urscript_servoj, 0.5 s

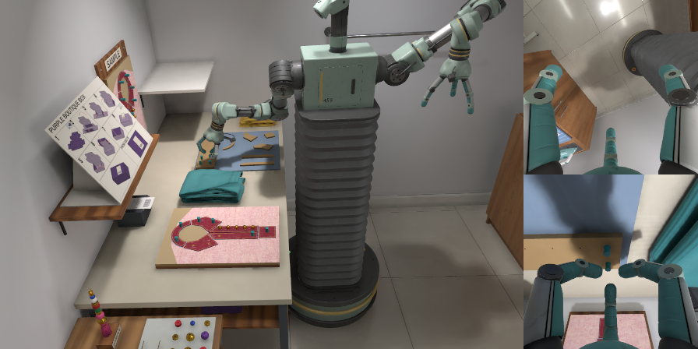R joints -45 -3 82 122 69 -104 0, -117 -570 79, 0 -37 -93, 85 -49 19, 26, tips 0 -22 132, 18 10 133, -18 10 132. L joints -4 128 24 125 -80 99 -79, 307 332 481, 0 0 -100, 0 -100 0, 142, tips 0 82 147, 71 -41 147, -71 -41 147. Torso joints 480. Base. Camera 1600 -279 1073, -84 -2 -55, 1 100 -5
servoj([-0.7915, -0.0481, 1.4370, 2.1306, 1.2129, -1.8101, -0.0035]) # right
rq_move(208) # right
set_thumb([0.000, -0.022, 0.132]) # right
set_index([0.018, 0.010, 0.133]) # right
set_middle([-0.018, 0.010, 0.132]) # right
servoj([-0.0745, 2.2261, 0.4274, 2.1772, -1.3877, 1.7284, -1.3729]) # left
rq_move(0) # left
set_thumb([0.000, 0.082, 0.147]) # left
set_index([0.071, -0.041, 0.147]) # left
set_middle([-0.071, -0.041, 0.147]) # left
set_torso([0.480])
set_base([0.000, 0.000, 0.0000])

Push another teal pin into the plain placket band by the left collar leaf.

servoj([-0.7349, -0.1142, 1.4161, 2.0697, 1.0889, -1.6827, -0.1390]) # right
rq_move(207) # right
set_thumb([0.000, -0.021, 0.133]) # right
set_base([0.000, 0.000, -0.0001])
